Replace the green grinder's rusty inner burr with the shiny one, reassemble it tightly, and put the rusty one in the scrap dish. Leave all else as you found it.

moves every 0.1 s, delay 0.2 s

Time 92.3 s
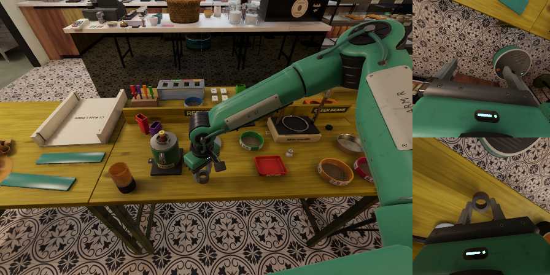C544 R499635339500600500425500434043e580532337 L348578285499600500599501517110e342564200 E490544

R501508499500500501500e497504501
R501504499e499503501
hold
hold
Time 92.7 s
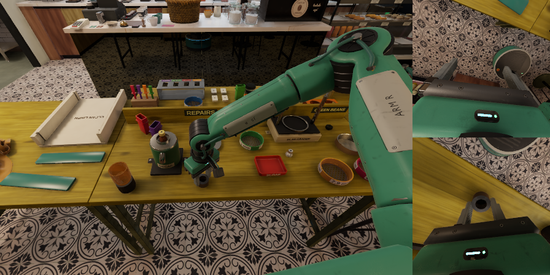C544 R499640339500600500424500435043e578535339 L348578285499600500599501517110e342564200 E490544

hold
R501499500
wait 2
R501499499
hold
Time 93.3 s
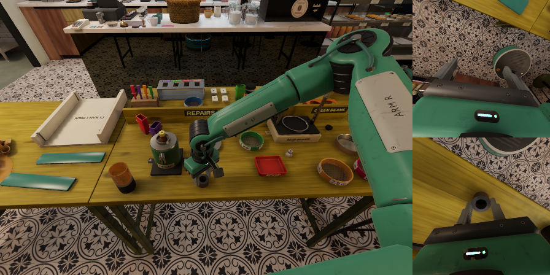C544 R499640339500600500424500435043e578536339 L348579285499600500599501517110e342564200 E490544

hold
hold
hold
R501499499500500500515
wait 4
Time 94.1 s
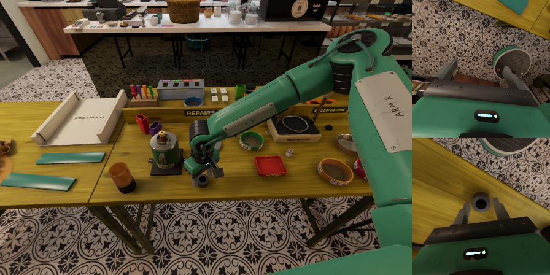C544 R499640339500600500424500435058e578536339 L348579285499600500599501517110e342564200 E490544

R501496500
R501490500
R501478499500505500500
R502465499500512500477
R502455499500517500500
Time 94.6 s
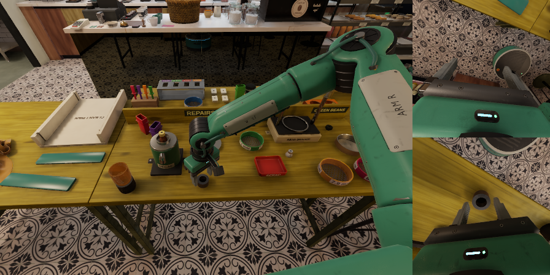C544 R499638339500600500424500436058e579535338 L348579285499600500599501517110e342564200 E490544

R501451499500521500500e507470488
R499450501500523499500
R495451503500523499500
R490457507500522500500
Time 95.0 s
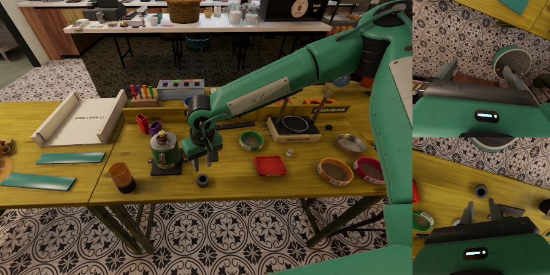C544 R499618339500600501409500459035e583524334 L348578285499600500599501517110e342564200 E490544

R485465512500521500500
R478474516499521499500
R471482520499522499500
R465489524500523500500
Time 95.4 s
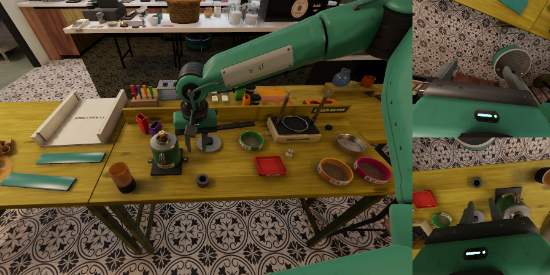C544 R493601344500600500400500490035e581515330 L348578285499600500599501517110e342564200 E490544

R461496527501523500500
R461500527500522500500
R463502526500521500500
R469503522501518500500
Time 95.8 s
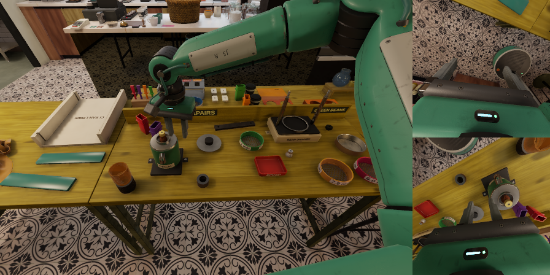C544 R478597354501600500403501524035e566514332 L348578285499600500599501517110e342564200 E490544

R475505517501514500500
R484508512501509501500
R492510506500505501500
R498509502500503500500
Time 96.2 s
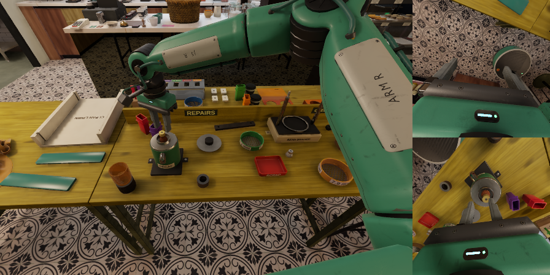C544 R465599363501600500412501547035e551518333 L348578285499600500599501517110e342564200 E490544

hold
R501500499
R501499499
hold
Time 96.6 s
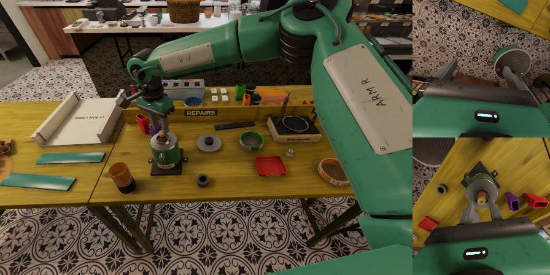C544 R463602365501600500414501550035e547520333 L348578285499600500599501517110e342564200 E490544

hold
R501505499
R501509499500500501500e497503501
R501510499
R501508499
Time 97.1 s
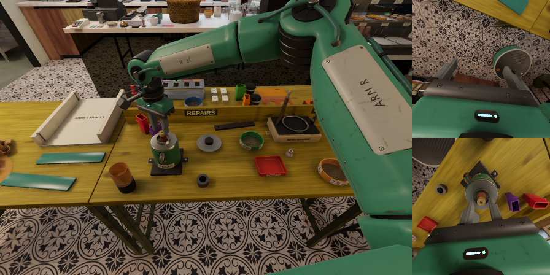C544 R463604365501600500414501550035e547521334 L348578285499600500599501517110e342564200 E490544

R501505498
hold
hold
R501499499500500500465
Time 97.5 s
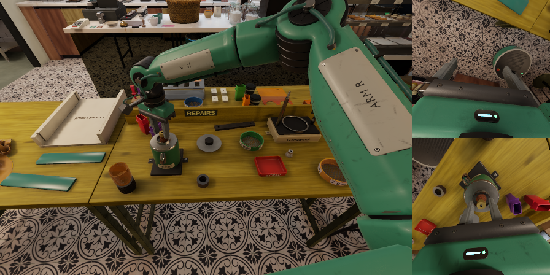C544 R463607364500600500414500550035e547522334 L348579285499600500599501517110e342564200 E490544

hold
hold
hold
hold
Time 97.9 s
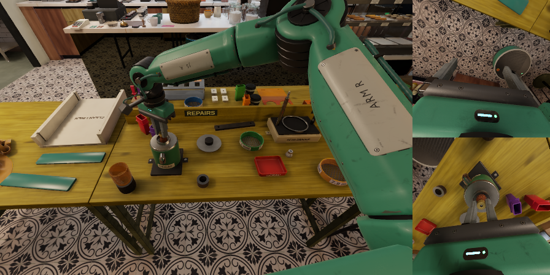C544 R463607364500600500414501550020e547522334 L348579285499600500599501517110e342564200 E490544

hold
R501499500501478501500
R501499500501456501500
R501498500501448502500
R501498500500447502500
R500498500500447502500
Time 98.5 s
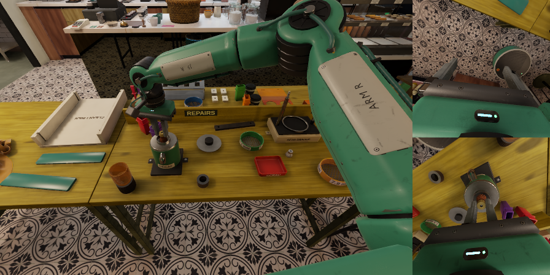C544 R463607364501600500401501512020e548524335 L348579285499600500599501517110e342564200 E490544

R500498500500447503500
R499498500500447503500e504511504
R499498500500447503500
R499498500499447503500
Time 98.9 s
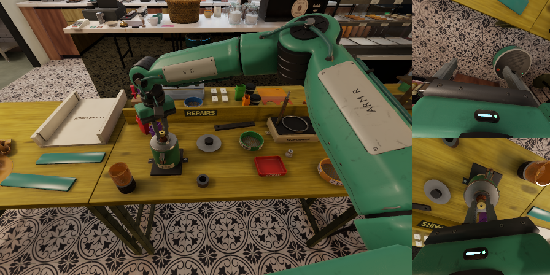C544 R464607364502600500421502438020e550530337 L348579285499600500599501517110e342564200 E490544

R499498500499447503500
R499498500499447503500
R498498499499447502500
R498498499499448502500e501510502
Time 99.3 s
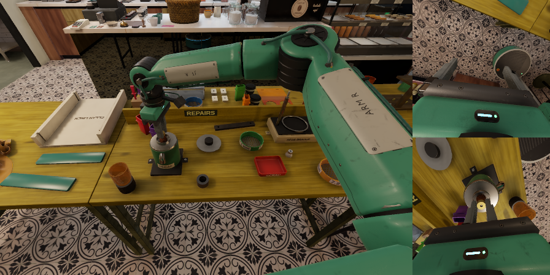C544 R464607365502600501488501401020e551534339 L348579285499600500599501517110e342564200 E490544

R498497499499447502500
R499497499499447502500
R499497498499447502500
R499497498499447502500
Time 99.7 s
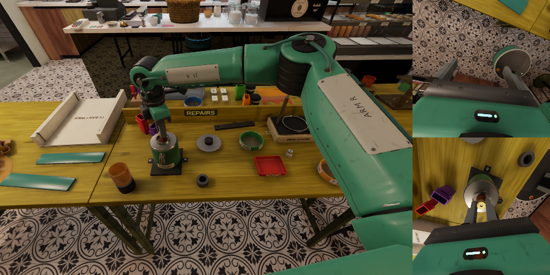C544 R464607365501600501561500421020e552537340 L348578285499600500599501517110e342564200 E490544

R499497498499447502500e500506501
R499497498499447502500
R500497498499447501500
R500497498499447501500
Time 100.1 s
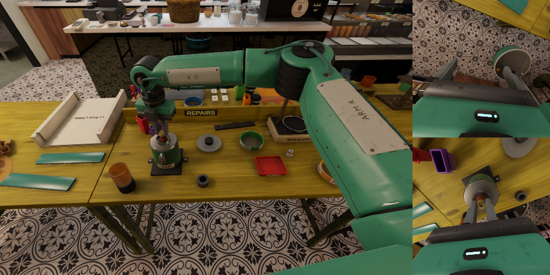C544 R463607365501600501599499487020e553541340 L348578285499600500599501517110e342564200 E490544

R500497498499447502500
R501497498499447502500
R501497498499451502500
R501497498499469501500
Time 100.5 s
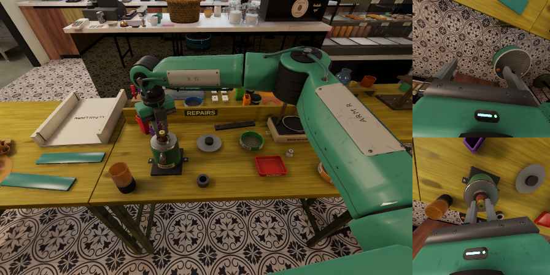C544 R463607365501600501579499561020e554544341 L348578285499600500599500517110e342564200 E490544

R502497499499489501500
R502497499499498501500
hold
hold
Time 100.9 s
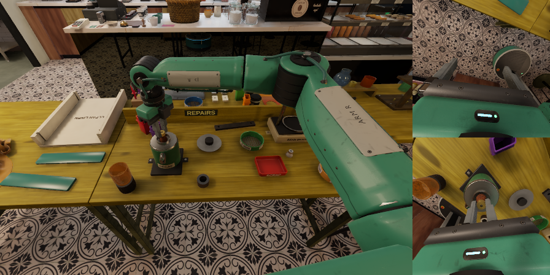C544 R463607364501600500551499586020e554546341 L349578285499600500599500517110e342564200 E490544

R502499499500500500500
hold
hold
hold
R501499499500500500500
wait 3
R502499499500504501511
R502498499499524501500
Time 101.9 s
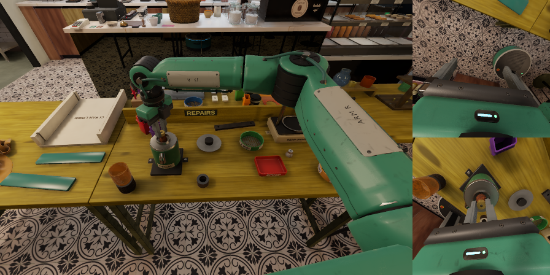C544 R463607365501600501550499586020e554546341 L348578285499600500599501517110e342564200 E490544

R502497499499544500500
R501498499500553500500
R501499499500555500500
R501499499499555500500
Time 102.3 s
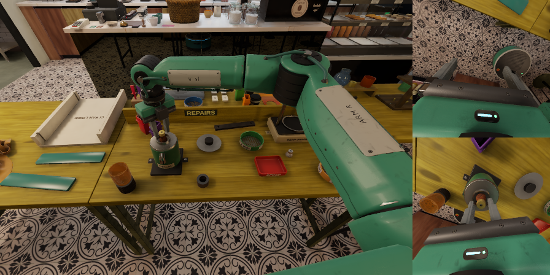C544 R463607365500600500582500557031e554545341 L348578285499600500599501517110e342564200 E490544

R501499499499555499500e496492498
R501499499500555499500
R501499499500555499500
R501499498500555500500
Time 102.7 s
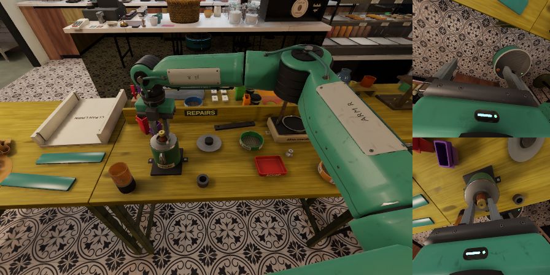C544 R463607365500600500598500479031e554543341 L348578285499600500599501517110e342564200 E490544

R502499499500555500500
R502499499500555500500
R501499499500555500500e496491498
R501499499499554499500
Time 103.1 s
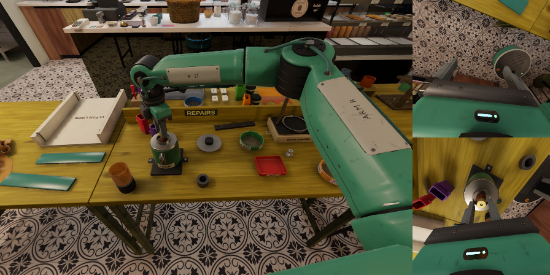C544 R463607364500600500552500415031e554540340 L348578285499600500599501517110e342564200 E490544

R501499499499554499500
R501499499500555500500
R501499499500555500500
R502499499500555499500e494489496
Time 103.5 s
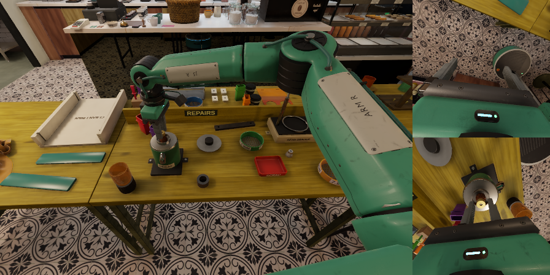C544 R463607365500600500474500403031e553536340 L348579285499600500599501517110e342564200 E490544

R501499499500555499500
R501499499500555499500
R501500499500555499500
R501499499500555499500
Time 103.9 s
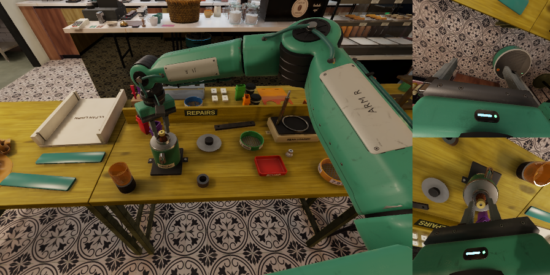C544 R463606364500600500412500453031e551531338 L348578285499600500599501517110e342564200 E490544

R501499498499555500500e492487495
R501499499500554500500
R501499499500554499500
R501499499499555499500
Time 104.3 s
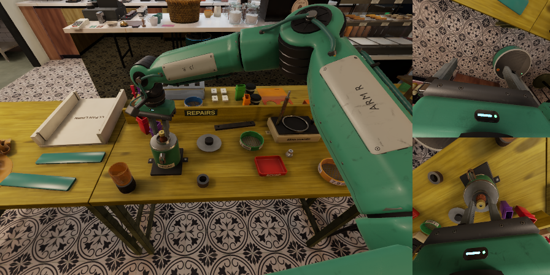C544 R463607365500600500405500532031e549527336 L348578285499600500599501517110e342564200 E490544

R502499499499555499500
R502499499500555499500
R501500498500547499469
R501499499500510500500
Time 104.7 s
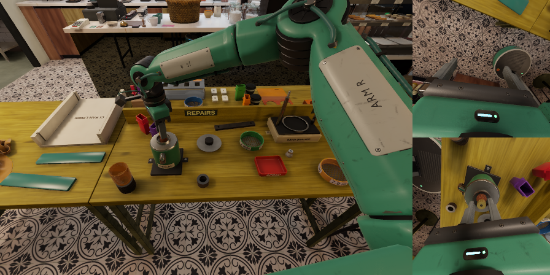C544 R463607365500600500458500591031e547521334 L348579285499600500599501517110e342564200 E490544

R501499500500469501500
R501498498500448501500
R501498498500443501500
R501498499500442501500
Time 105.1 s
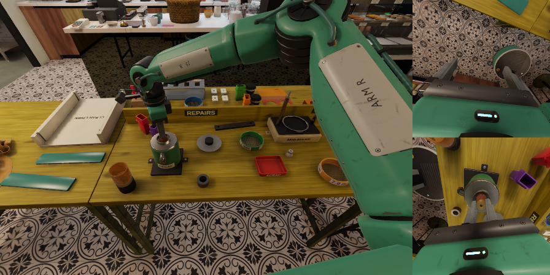C544 R463607365500600500456500590020e546520333 L348578285499600500599501517110e342564200 E490544

R501498499500443502500
R501497499500444502500
R500497499500444502500e504511504
R500496499500444502500
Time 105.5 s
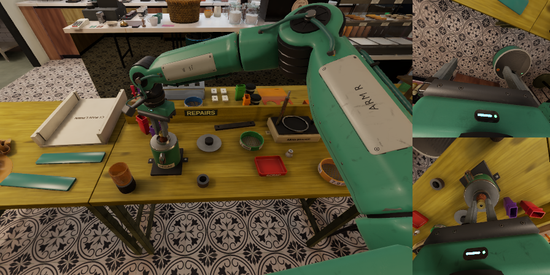C544 R464607364501600500404501527020e549526336 L348578285499600500599501517110e342564200 E490544

R500496500500444502500
R500495500500444503500
R500495500500444503500
R500494500500444502500
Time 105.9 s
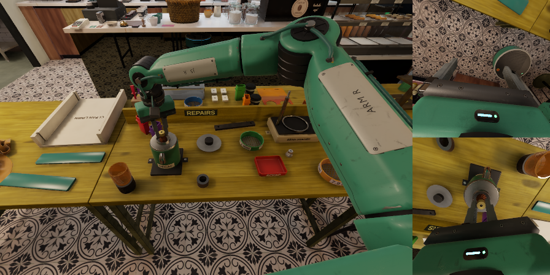C544 R464607364502600500410502456020e550531338 L348578285499600500599501517110e342564200 E490544

R499494500500444502500
R499493499499444503500e502508502
R499493499499444503500
R499493499499444502500
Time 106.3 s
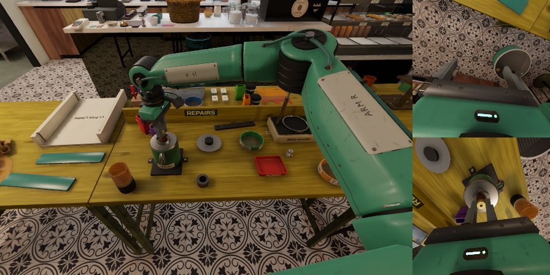C544 R464607364502600501482501402020e552536339 L348578285499600500599501517110e342564200 E490544

R499493499499444502500
R499493499499444502500
R500493499499444502500
R500493499499444502500e500505501
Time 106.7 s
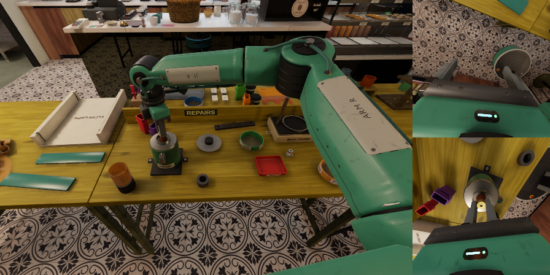C544 R464607364501600501561500420020e553539340 L348578284499600500599501517110e342564200 E490544

R500493499499444502500
R500493499500444502500
R500492499500444502500
R500492499500444502500
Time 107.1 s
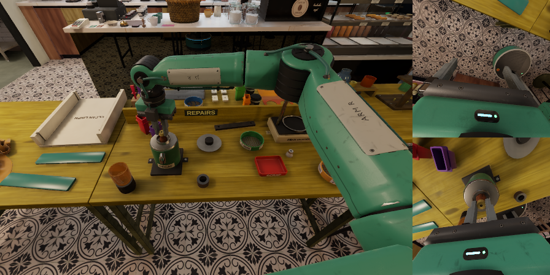C544 R464607364501600500600499491020e554542340 L348578284499600500599501517110e342564200 E490544

R500492499500444502500
R501492499500444502500
R501492499500448502500e500501500
R501492499500467502500
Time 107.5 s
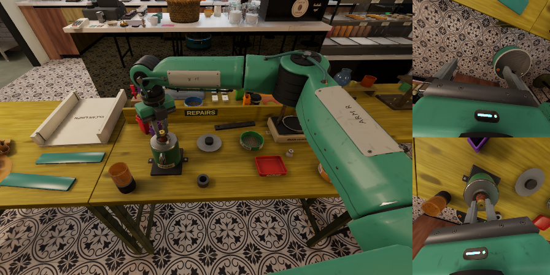C544 R463607364501600500574499567020e554546341 L348578284499600500599501517110e342564200 E490544

R501493499500487502500
hold
R501493500500500501500
hold
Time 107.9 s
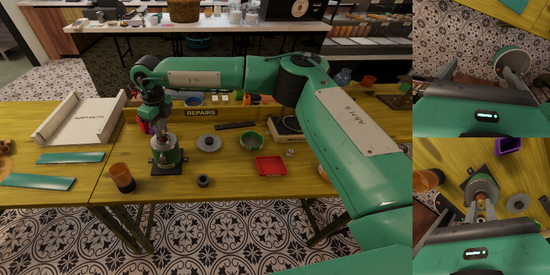C544 R463607364501600500542500591020e554546341 L349578284499600500599501517110e343564200 E490544

R501499499500500500500
hold
hold
hold
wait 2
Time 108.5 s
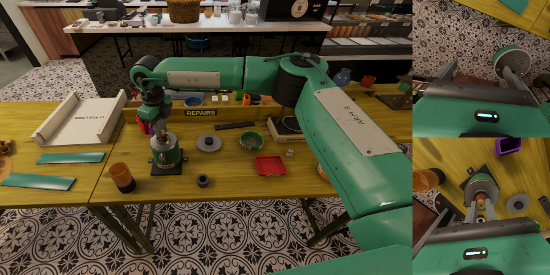C544 R463607364501600500541500591020e554547341 L348578285499600500599501517110e342564200 E490544

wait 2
R501499499500504500511
R501496499500524501500
R501494499500544501500
R502495499500554500500
R502498499499556499500
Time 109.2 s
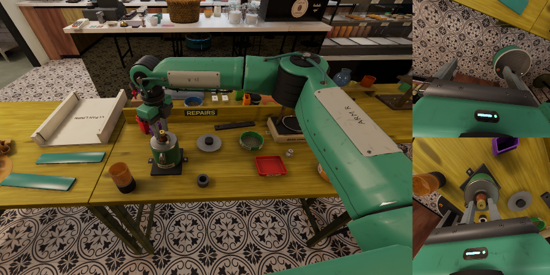C544 R463607364500600500554500584031e554546341 L348578285499600500599501517110e342564200 E490544

R501499499499556499500
R501499500500556500500e496493499
R501499499500556500500
R501499499500556500500
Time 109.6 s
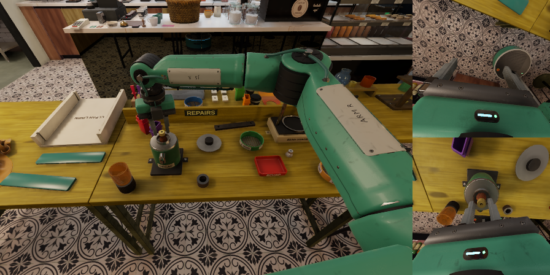C544 R463606364500600500598500519031e554544341 L348578285499600500599501517110e342564200 E490544

R501499499500556499500
R501499499499556499500e496492498
R501500499499556500500
R502500499500556500500
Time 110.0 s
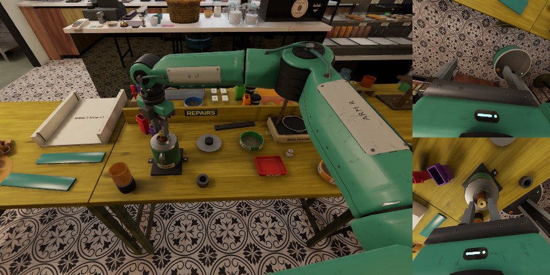C544 R463606365500600500580500440031e554541341 L348578285499600500599501517110e342564200 E490544

R501499499500556499500
R501499499500556499500
R501500498500556499500e495491497
R502499499500556500500
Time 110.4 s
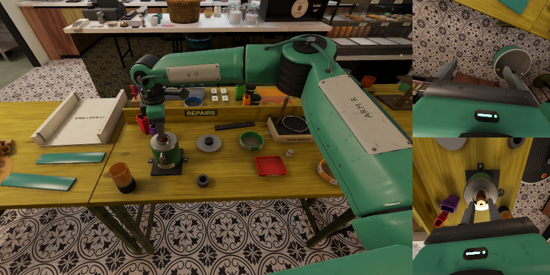C544 R463606365500600500510500400031e553538340 L348579285499600500599501517110e342564200 E490544

R501499499500556500500
R501499499500556499500
R501499499500555499500e493489496
R501500499500555499500
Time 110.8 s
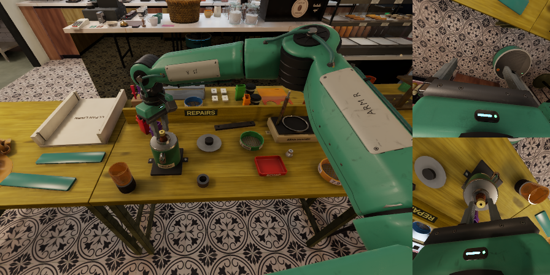C544 R463606365500600500433500426031e552534339 L348578285499600500599501517110e342564200 E490544

R501500498500556500500
R501499499500556500500
R502499499499556499500
R501499499499556499500e490487494
